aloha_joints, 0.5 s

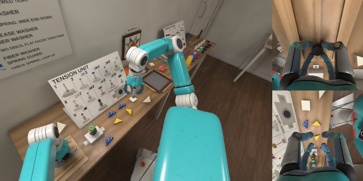R joints 148 69 -93 109 135 -94 -44, 377 -176 194, -1 0 -100, -38 92 0, 34, tips 0 -24 123, 23 0 123, 0 23 123, -23 0 123. L joints 130 49 -113 81 -55 75 67, 567 180 29, 0 1 -100, 93 38 0, 33, tips 0 23 123, 24 0 122, 0 -24 122, -23 0 122. Torso joints 173. Camera 265 248 676, 15 -67 -73, -94 -33 10
[2.264, 0.863, -1.967, 1.409, -0.962, 1.317, 1.178, 0.26, 0.000, 0.023, 0.123, 0.024, 0.000, 0.122, 0.000, -0.024, 0.122, -0.023, 0.000, 0.122, 2.576, 1.200, -1.631, 1.906, 2.354, -1.647, -0.763, 0.27, 0.000, -0.024, 0.123, 0.023, 0.000, 0.123, 0.000, 0.023, 0.123, -0.023, 0.000, 0.123, 0.173]

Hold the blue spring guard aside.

[2.300, 0.865, -1.947, 1.380, -0.941, 1.377, 1.169, 0.39, 0.000, 0.032, 0.124, 0.031, 0.000, 0.123, 0.000, -0.031, 0.123, -0.032, 0.000, 0.123, 2.576, 1.201, -1.631, 1.907, 2.354, -1.647, -0.763, 0.27, 0.000, -0.024, 0.123, 0.024, 0.000, 0.123, 0.000, 0.024, 0.123, -0.024, 0.000, 0.123, 0.173]
